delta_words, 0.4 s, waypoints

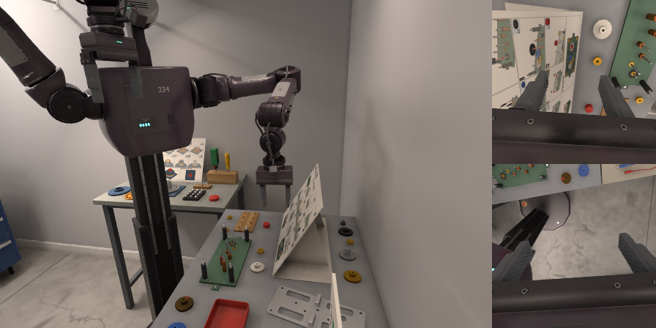R -283 16 612, 0 100 0, -30 0 -95, 110. L 78 381 784, 3 100 4, -98 2 21, 63. Base. Camera 622, -2 30 95, 100 5 0

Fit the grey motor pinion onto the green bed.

R away 1 L right 116 up 74 away 56 tipnear 2 tipright 1 B500500500
